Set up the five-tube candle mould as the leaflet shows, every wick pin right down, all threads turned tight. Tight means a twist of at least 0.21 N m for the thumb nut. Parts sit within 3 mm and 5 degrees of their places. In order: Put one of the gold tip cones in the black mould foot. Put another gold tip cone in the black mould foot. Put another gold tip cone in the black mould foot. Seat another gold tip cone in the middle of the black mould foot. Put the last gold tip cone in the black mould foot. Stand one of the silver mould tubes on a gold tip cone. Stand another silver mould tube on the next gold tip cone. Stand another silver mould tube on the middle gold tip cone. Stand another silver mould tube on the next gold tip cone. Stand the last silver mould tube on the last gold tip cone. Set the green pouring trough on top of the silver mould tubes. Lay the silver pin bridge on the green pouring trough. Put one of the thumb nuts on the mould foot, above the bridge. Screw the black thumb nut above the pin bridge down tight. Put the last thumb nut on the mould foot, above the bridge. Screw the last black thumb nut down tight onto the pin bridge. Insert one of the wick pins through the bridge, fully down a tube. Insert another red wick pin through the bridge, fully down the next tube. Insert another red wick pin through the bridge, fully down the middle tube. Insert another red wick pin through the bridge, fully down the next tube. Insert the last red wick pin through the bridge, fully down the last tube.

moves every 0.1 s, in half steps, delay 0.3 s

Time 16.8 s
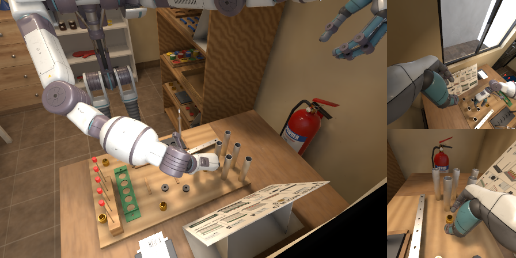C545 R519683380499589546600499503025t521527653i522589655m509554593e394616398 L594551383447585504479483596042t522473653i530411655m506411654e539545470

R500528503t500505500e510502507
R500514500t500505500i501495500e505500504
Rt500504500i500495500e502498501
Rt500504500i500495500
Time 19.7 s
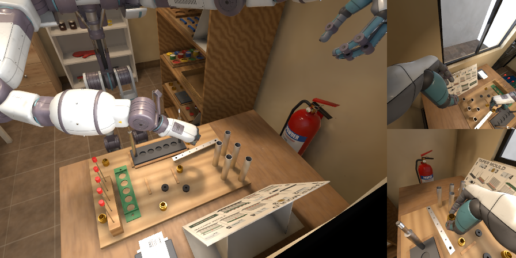C545 R499656393517589542593500463009t521536653i523578655m509555579e351600376 L594551383447585504479482596042t522473653i530411655m506411654e539545470

R461560554502534501500
R478574546500532500500e482586549
R491580538500530500500e495584552
R498570529500524500500e503568545
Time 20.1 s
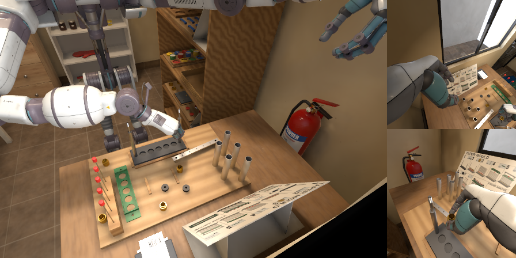C545 R486663406527589537580500441009t521536653i523578655m509555579e336612381 L594551383447585504479483596042t522473653i530411655m506411654e539545470

R501550518499516502500
R500528507499508502500
hold
Rt503514496m500501499
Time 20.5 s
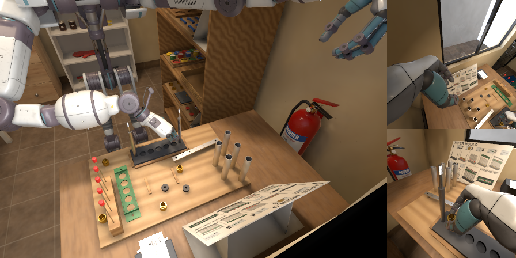C545 R483678415535589531566500425009t521536653i523578655m509555579e334629391 L594551383447585504479482596042t522473653i530411655m506411654e539546470

hold
hold
hold
R502508497499500502500
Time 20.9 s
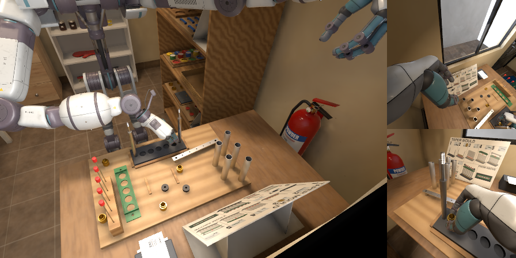C545 R482681416535589529563500423009t521536653i523578655m509555579e334632393 L594551383447585504479483596042t522473653i530411655m506411654e539546470

R503518492499500504500
R502520494499500504500
R501514498
R500514500
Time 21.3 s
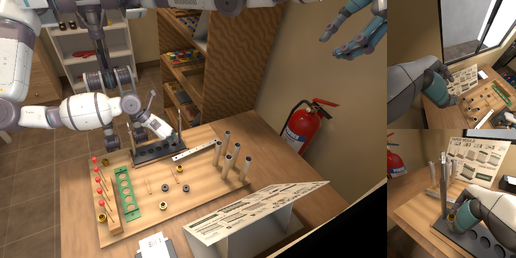C545 R483682415535589529563500423010t522537653i523578655m509556578e334632394 L594551383447585504479483596042t522473653i530411655m506411654e539546470

R500514500
hold
hold
hold
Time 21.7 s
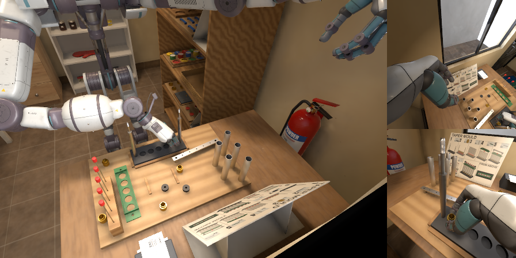C545 R483686414533590529563501423010t522537653i523578655m509556578e335633394 L594551383447585504479483596042t522473653i530411655m506411654e539546470

Rt501510498i501490497
Rt500503499i500496499
Rt500499500i500501500
hold
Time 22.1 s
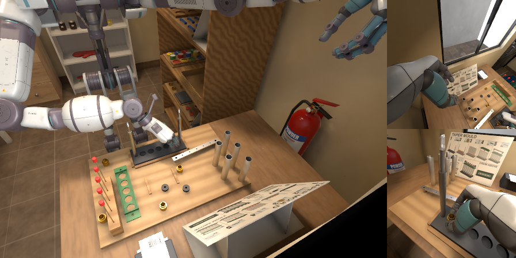C545 R483686414533590529563501423010t522537653i523578655m509556578e335633394 L594551383447585504479483596042t522473653i530411655m506411654e539546470

Rt500499500i500501500
Rt500499500i500501500
Rt500497500i500503500
Rt500494500i499507500m500499504
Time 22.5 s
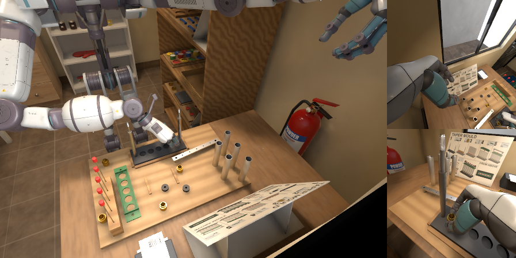C545 R483686414533590529563501423012t522535653i523579655m509556578e335633394 L594551383447585504479483596042t522473653i530411655m506411654e539546470

Rt499493500i499508500m500498509
Rt498494500i498507500m500499510
R500502500t498495501i499507500m500499509
R500484500499502502500t498492501i498509500m499500506
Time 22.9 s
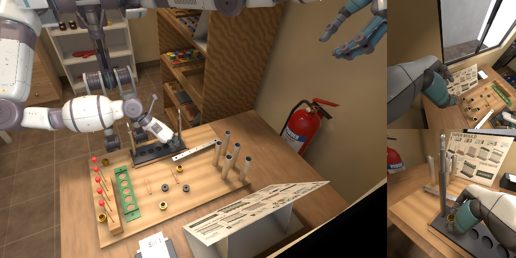C545 R483686414533590529563501423015t523533653i523581655m509556579e335633394 L594551383447585504479483596042t522473653i530411655m506411654e539546470

R498462499498506503500m499500503e510486490
R500438490494516508500t500498500i500501500m500501502e527480485
R501424478491524516500t500503499i500497500e545474481
R502420464488528519500m500500501e557470478
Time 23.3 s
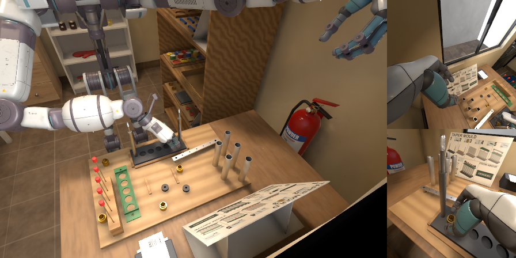C545 R483685414533590528563501422025t521526653i522590655m509554591e336633394 L594551383447585504479483596042t522473653i530411655m506411654e539546470

R503422447488530519500t500503500i500497500e559462475
R501434430490530520500e557458475
R501442420491530521500i500499500e554456476
R498454410493530522500e551456479
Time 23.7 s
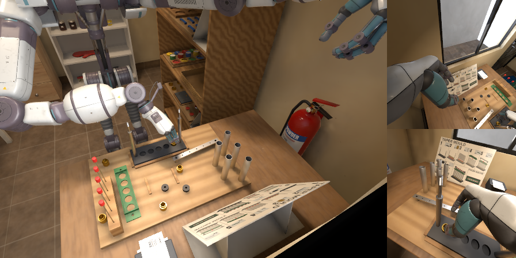C545 R483671410529594518550501414027t521525653i522591655m509554593e343628391 L594551383447585504479483596042t522473653i530411655m506411654e539545470

R497468409494530521500e549460482
R495480405494530521500e544464486
R493490404496530522500e544468488
R493496401496530522500e544470491
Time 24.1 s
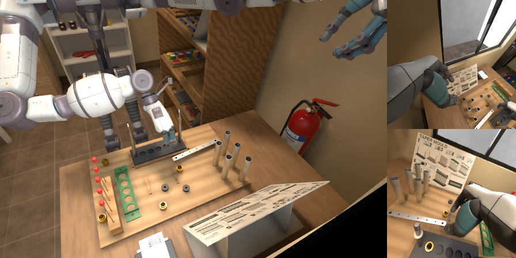C545 R482659393518598507530502405025t521526653i522590655m508554593e353620386 L594551383447585504479483596042t522473653i530411655m506411654e539545470

R493502401496530522500e546472495
R493510401497530520500e547474498
R492516406500530520500e549474502
R491526410500530520500
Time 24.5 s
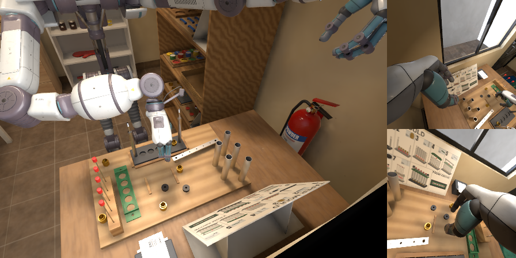C545 R480656372504600503509502400025t521526653i522590655m508554593e362613383 L594551383447585504479483596042t522473653i530411655m506411654e539546470

R493532417500530520500
R497548432501530521500
R499560446503530520500
R499570462504530518500
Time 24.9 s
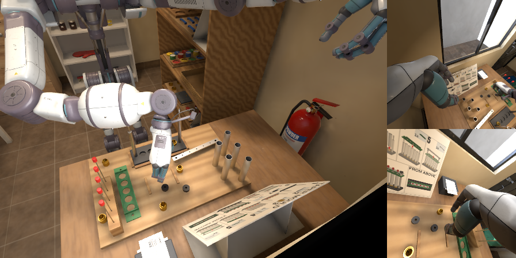C545 R478659352490599504486502401025t521526653i522590655m508554593e372608384 L594551383447585504479483596042t522473653i530411655m506411654e539545470

R499574474504528518500e584498542
R503566487503522515500e578490537
R503548492500516510500e561484529
R500526497499510504500e533488516
